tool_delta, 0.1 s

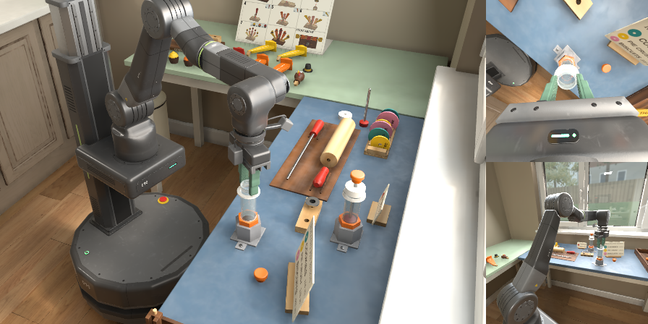R 13 690 869, 0 100 0, 46 0 -89, 37. Camera 852, 0 58 81, 100 0 0

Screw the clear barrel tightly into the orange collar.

R500500504500500558494
